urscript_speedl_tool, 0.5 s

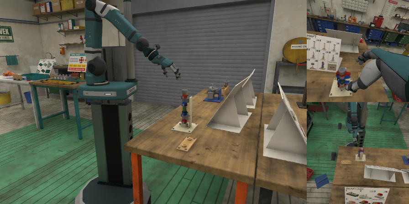R 100 153 1120, 39 87 31, 61 0 -79, 76, tips 15 1 124, 24 92 125, 6 92 125. Base. Camera 471, -1 26 97, 100 2 0

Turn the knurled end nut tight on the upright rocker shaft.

halt
